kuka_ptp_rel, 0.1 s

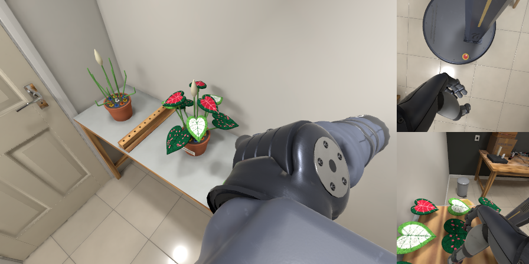R joints -52 57 9 102 48 -90 -139, 72 -561 927, -4 -48 -88, -92 36 -15, 75, tips 15 -12 123, 20 35 72, 4 121 123, -14 118 118, -19 34 62. L joints -7 10 -94 13 35 -14 17, -96 308 594, -61 52 -59, -40 44 80, 21, tips 15 -29 124, 21 -64 125, 4 -65 125, -12 -65 122, -28 -67 109. Torso joints 927. Base. Head -56 49. Camera 94 -65 1635, 37 -55 -75, -83 -56 0

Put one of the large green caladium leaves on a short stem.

R: PTP_REL {A1 0.56, A2 -0.07, A3 -0.54, A4 -0.68, A5 -0.12, A6 0.30, A7 -0.26}
L: PTP_REL {A1 0.01, A2 0.13, A3 -0.05, A4 0.28, A5 -0.35, A6 -0.12, A7 0.41}
L: GRIP(20.9)
